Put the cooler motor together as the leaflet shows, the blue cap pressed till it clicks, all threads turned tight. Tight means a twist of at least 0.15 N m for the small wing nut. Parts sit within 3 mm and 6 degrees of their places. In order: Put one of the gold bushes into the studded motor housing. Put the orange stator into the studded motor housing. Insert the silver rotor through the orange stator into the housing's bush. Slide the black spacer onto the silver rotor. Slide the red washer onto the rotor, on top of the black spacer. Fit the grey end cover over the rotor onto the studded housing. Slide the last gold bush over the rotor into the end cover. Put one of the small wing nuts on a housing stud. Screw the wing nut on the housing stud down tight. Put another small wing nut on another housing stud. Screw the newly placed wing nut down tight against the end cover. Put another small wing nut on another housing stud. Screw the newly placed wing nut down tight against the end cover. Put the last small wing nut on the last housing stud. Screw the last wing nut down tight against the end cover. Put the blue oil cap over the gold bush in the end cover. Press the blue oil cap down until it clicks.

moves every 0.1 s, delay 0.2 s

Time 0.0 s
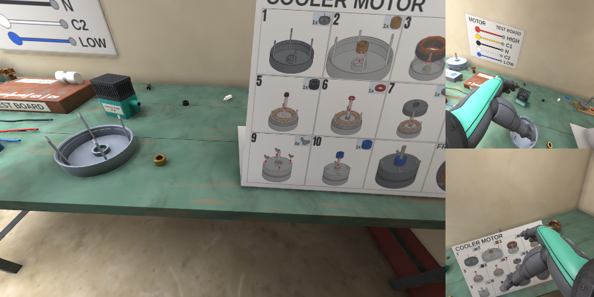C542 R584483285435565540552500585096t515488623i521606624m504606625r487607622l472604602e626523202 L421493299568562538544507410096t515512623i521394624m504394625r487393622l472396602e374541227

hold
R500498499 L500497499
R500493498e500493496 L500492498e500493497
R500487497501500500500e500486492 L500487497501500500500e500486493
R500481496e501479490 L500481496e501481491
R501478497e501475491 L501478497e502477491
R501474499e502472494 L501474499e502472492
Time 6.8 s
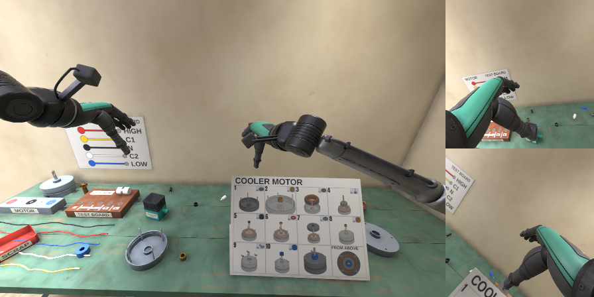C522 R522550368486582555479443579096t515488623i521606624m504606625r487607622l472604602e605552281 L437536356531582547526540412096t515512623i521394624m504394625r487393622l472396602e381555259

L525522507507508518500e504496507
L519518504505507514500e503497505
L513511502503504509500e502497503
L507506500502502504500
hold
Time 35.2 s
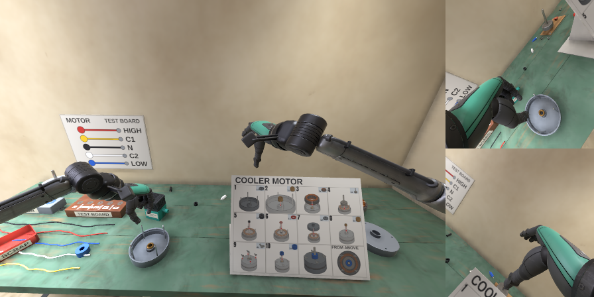C522 R522550368486582555479443579096t515488623i521606624m504606625r487606622l472604602e605552281 L437598349500600501460501408015t515474625i515432625m507457574r490460566l479461559e380557256

Rm502500500r503451448l507440468
Rl505463455
Rl501490466
Rl500500486
Ri500498501r500500495l500501494
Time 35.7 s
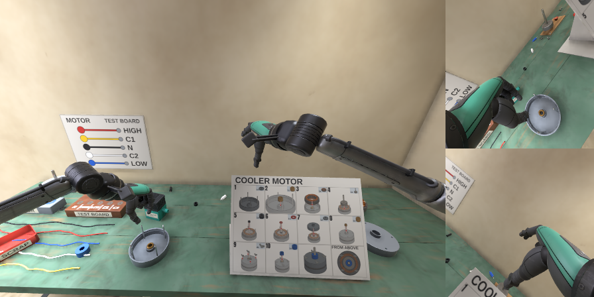C522 R522550368486582555479443579096t515488623i523606624m506606625r490540572l479538570e605552281 L437598349500600501460501408015t515474625i515432625m507457574r490460566l479461559e380557256

R500498499502499500500t500506501i500491501m500494500 L501496499
R500495499506497501500t500511501i500486501m500488500 L503490498502499499500
R502490499512494502500t500512501i501488500m500488500 L505478497506497498500
R503484498518491502500t500513500i501490500m500488500 L508467496509495498500
R502481497522489503500t500512500i500489500m500488500 L510458494510494498500
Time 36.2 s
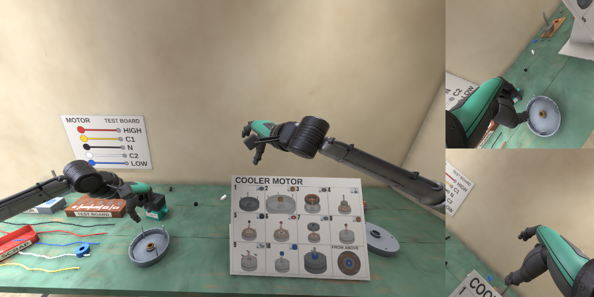C522 R522548368483578560477438575084t515496624i523593626m506597625r490540566l479539560e606552280 L438595349501600503461503408015t515474625i515432625m507457574r490460566l479461559e380557256

R502481498524488503500t500513500i500489500m500488500 L512454493511494497500
R502485498520490502500t500511500i500495500m500489500 L512453494512494497500
R501490499514493502500t500509500i500498500m500497500r500500499l500500499 L512453494513494497500
R500494500508496501500t500499500i500497500m500498500r500501500 L511453494512494497500e498489498
Rt500499500i500498500m500498500 L511453494512494497500e500488501
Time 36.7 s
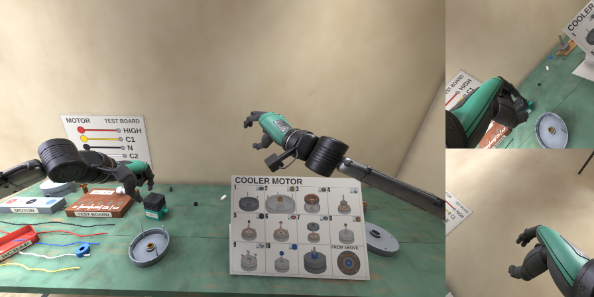C522 R522538368467551580469415542050t515515624i524580626m506580625r490540566l479539560e612557271 L444572346505597524472524407015t515474625i515432625m507457574r490460566l479461559e378553252

Rt501511498i499493499m500492498r500500499l501500499 L512453494512493497500
Rt500502500i500499500m500498500r500499500l500500501 L513453494512493497500
Rt500506500i500497500m500497500r500500499l501500500 L512455494512494497500
Rt499495501i500502500m500502501r500500501l500500501 L512458494511495497500
L509466496509496498500
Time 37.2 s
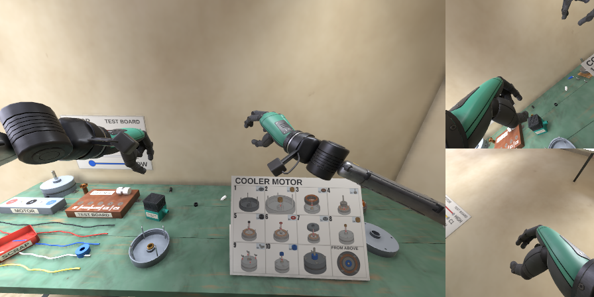C522 R522538368465547581469413537040t515520624i523575625m506575625r490540566l479539559e613559270 L450546344506589546485546413015t515474625i515432625m507457574r490460566l479461559e378548254

Ri500502500 L506477497506497499500
L503488499503498499500
hold
L500499500
hold
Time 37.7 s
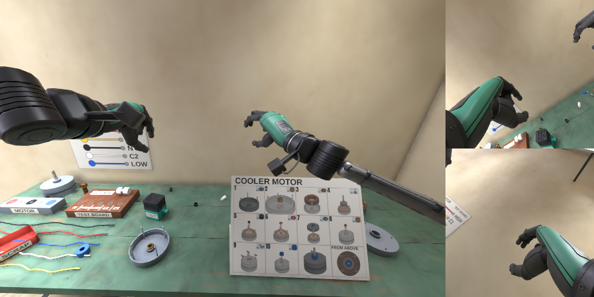C522 R522538368465547581469413538045t515517625i523577625m506576625r490540566l479539560e613559270 L454533342506582557492557418015t515474625i515432625m507457574r490460566l479461559e381545258

hold
B501497499
B503490496
B506480493
B509471489
B512461486
B514453483
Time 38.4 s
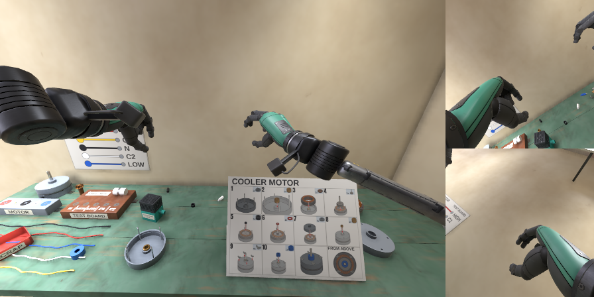C522 R522538368466547581468413537045t515517625i523577625m506576625r490540566l479539560e614559271 L454533342506582557492557418015t515474625i515432625m507457574r490460566l479461559e382545259

B516447481
B517442478
B518438477
B519436476
B519435476
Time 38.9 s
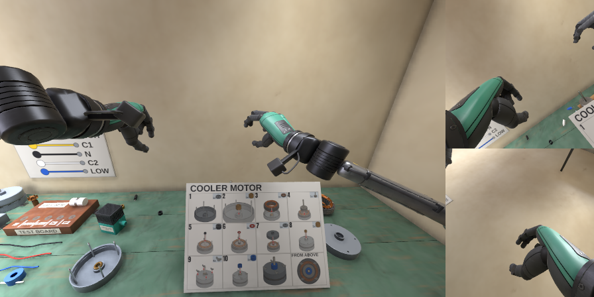C522 R522538368465547581469413538045t515517625i523577625m506576625r490540566l479539560e613559270 L454533342506582556492557418015t515474625i515432625m507457574r490460566l479461559e381545258

B519436476
B518438477
B517442478
B515448481
B514455483
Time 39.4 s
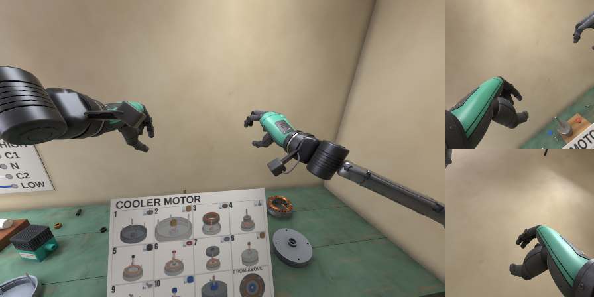C522 R522538368465547581469413538045t515517625i523577625m506576625r490540566l479539560e612558270 L454533342506582556492557418015t515474625i515432625m507457574r490460566l479461559e380545258

B512462486
B509471489
B506481493
B503491496
hold
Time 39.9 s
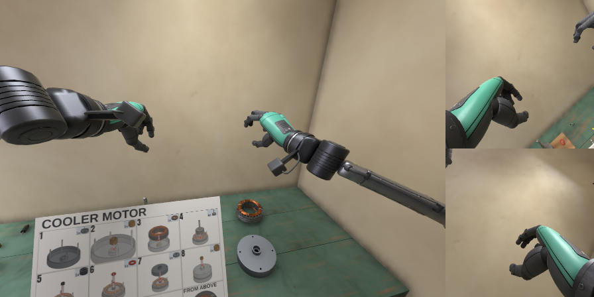C522 R522538368465547581469413538045t515517625i523577625m506576625r490540566l479539560e612558270 L454533342505582556492557418015t515474625i515432625m507457574r490460566l479461559e380545258

hold
hold
hold
hold
R503507502498499499500
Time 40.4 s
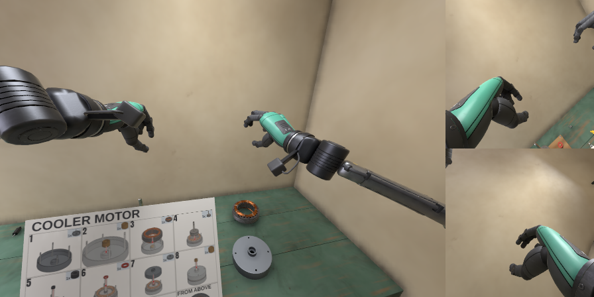C522 R522538368465547581468413537045t515517625i523577625m506576625r490540566l479539560e613559271 L454533342506582557492557418015t515474625i515432625m507457574r490460566l479461559e381545259

R503516503495498497500
R505530505492497495500
R507542508489496494500
R509549510486496493500
R511551511485496492500
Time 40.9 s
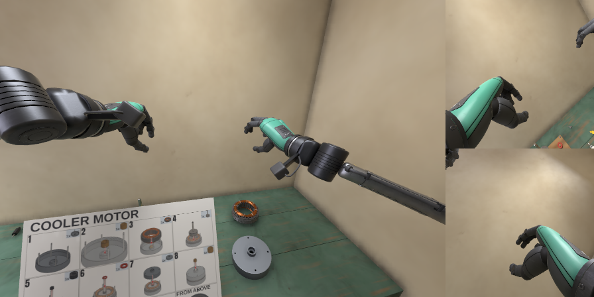C522 R524545369465554577464417542045t515517625i523577625m506576625r490540566l479539560e614557269 L454533342506582556492557418015t515474625i515432625m507457574r490460566l479461559e381545259

R510553511485495492500
R509553510485495492500e496480509
R508553510485495492500e493479512
R510553511484495492500e490483514
R509554510484495492500e487495516
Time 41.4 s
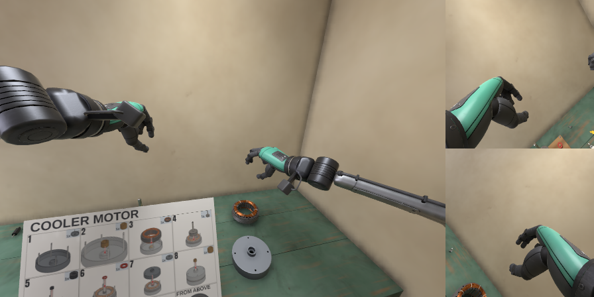C522 R528575374469577556449437559045t515517625i523577625m506576625r490540566l479539560e613551271 L454533342506582556492557418015t515474625i515432625m507457574r490460566l479461559e381545258

R509553510485495492500e485509517
R508552510486495492500e483517517
R507548509487495493500e481518517
R505536506490496495500
R503523503494498497500
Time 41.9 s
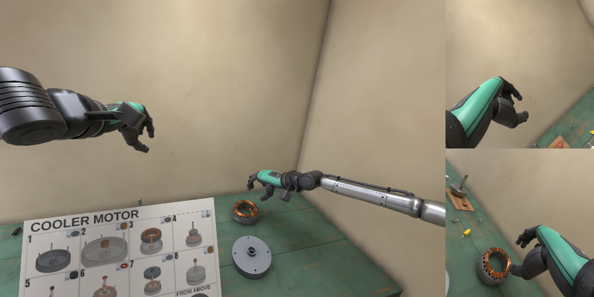C522 R534604379477593530436463568045t515517625i523577625m506576625r490540566l479539560e606551280 L454533342506582556492557418015t515474625i515432625m507457574r490460566l479461559e381545258

R502510502497499498500
hold
hold
hold
hold
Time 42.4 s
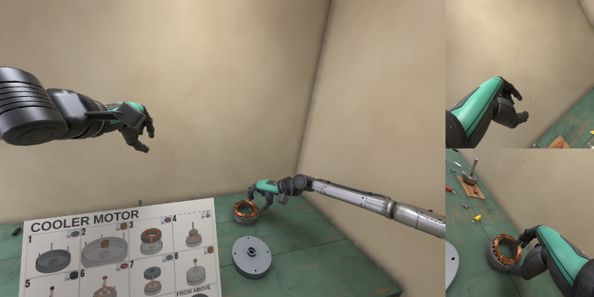C522 R536615380482597518432474568045t515517625i523577625m506576625r490540566l479539560e601556284 L454533342506582556492557418015t515474625i515432625m507457574r490460566l479461559e381545258

hold
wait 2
R499503497
R498507495
R498513493
R499517492
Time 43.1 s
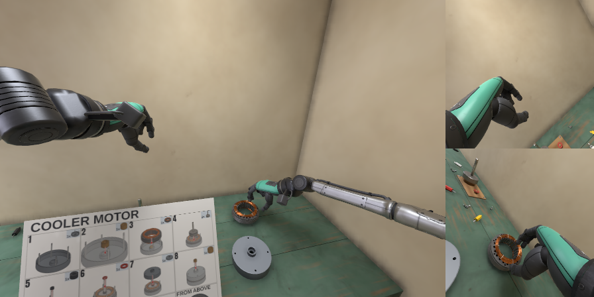C522 R536616379482597518432474568045t515517625i523577625m506576625r490540566l479539560e601556284 L454533343506582556492557418015t515474625i515432625m507457574r490460566l479461559e381545258

R499519494
R499519497
R499518499
R500516500
R500512500
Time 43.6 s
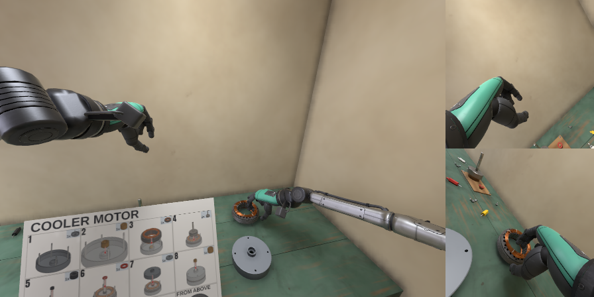C522 R535626377482597518432474568045t515517625i523577625m506576625r490540566l479539560e601559283 L454533342506582556492557418015t515474625i515432625m507457574r490460566l479461559e381545258

R500507500
R500504500
hold
hold
hold
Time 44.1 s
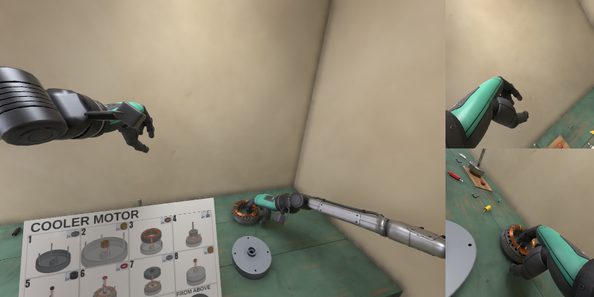C522 R535631377482597518432474568045t515517625i523577625m506576625r490540566l479539560e600563283 L454533342506582556492557418015t515474625i515432625m507457574r490460566l479461559e381545258

R502499498
R503499497
R505499495e506495496
R508500492
R513500489500499499500
R519500486i500495500
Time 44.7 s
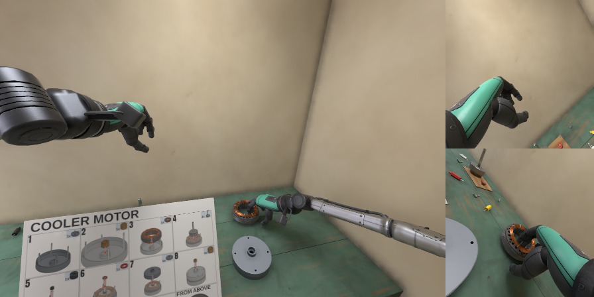C522 R536630375482597518432474568047t515517625i524580626m506578626r490540566l479539560e601562282 L454533342506582556492557418015t515474625i515432625m507457574r490460566l479461559e381545258

R524500483499498499500i500492500m500496499
R527500481499497499500i500491499m500494499
R528500481498497499500i500491499
R528501481498498499500i500490499m500492499
R527501481499498499500i499491499m500492498
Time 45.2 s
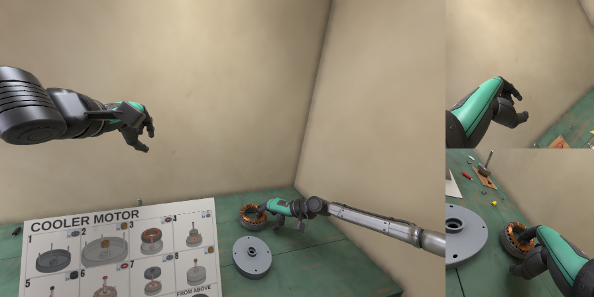C522 R547630368483597517429476566049t515516625i524581626m507581626r490540566l479539560e608561276 L454533342506582556492557418015t515474625i515432625m507457574r490460566l479461559e381545258

R527501481499497499500i499491499
R526501479498497499500m499492498
R524501477498498498500i499492499
R521501475499497498500i499492499m499493498
R519502473499497498500
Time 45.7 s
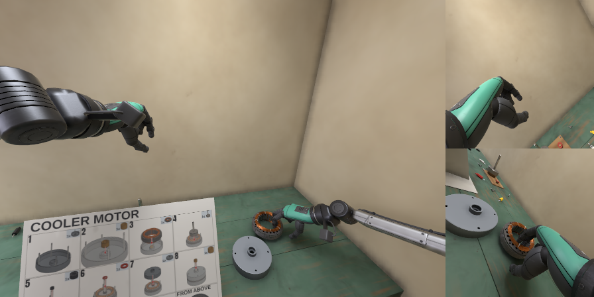C522 R559630358484598514426478564046t515516625i524577625m507578625r490540566l479539560e615560266 L454533342506582556492557418015t515474625i515432625m507457574r490460566l479461559e381545258

R518502472498497499500
R516502471498497499500m500494499
R514502470498497498500i500491499m500495499
R512502469498497498500
R510502468498496498500i501491499m500497500
